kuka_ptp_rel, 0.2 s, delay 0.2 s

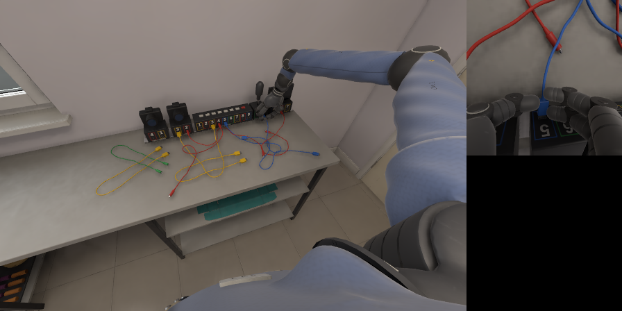R joints 90 53 -105 76 -62 9 25, 906 -491 39, 17 19 -97, -2 98 19, 7, tips 0 -18 159, 15 8 161, -15 15 160. Torso joints 761. Base. Head -19 49. Camera 131 -34 714, 62 -21 -76, -32 -95 0

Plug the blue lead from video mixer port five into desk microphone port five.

PTP_REL {A1 0.02, A2 -0.23, A3 0.02, A4 -0.32, A5 -0.07, A6 0.10, A7 -0.06}
GRIP(0.0)
